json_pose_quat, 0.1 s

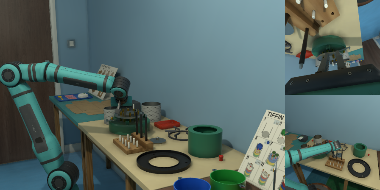R 360 -138 156, 43 49 -76, -75 66 -1, 22. Camera -800 -1504 614, 68 71 -20, 72 -70 -2
{"arm": {"position": [0.360, -0.138, 0.156], "rotation": [0.318, -0.390, 0.852, 0.142], "gripper": 0.022}}

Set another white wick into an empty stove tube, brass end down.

{"arm": {"position": [0.314, -0.176, 0.128], "rotation": [0.313, -0.391, 0.854, 0.141]}}
